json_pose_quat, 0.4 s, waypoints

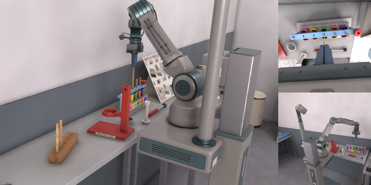R 515 -340 253, -1 -1 -100, 6 -100 1, 1. Base. Camera -437 1356 701, 45 -84 -30, -87 -49 7
{"arm": {"position": [0.515, -0.340, 0.253], "rotation": [0.005, 1.000, 0.030, -0.004], "gripper": 0.001}, "base": [0.000, 0.000, 0.000]}

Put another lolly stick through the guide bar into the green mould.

{"arm": {"position": [0.515, -0.340, 0.204], "rotation": [0.010, 1.000, 0.030, -0.001], "gripper": 0.000}}
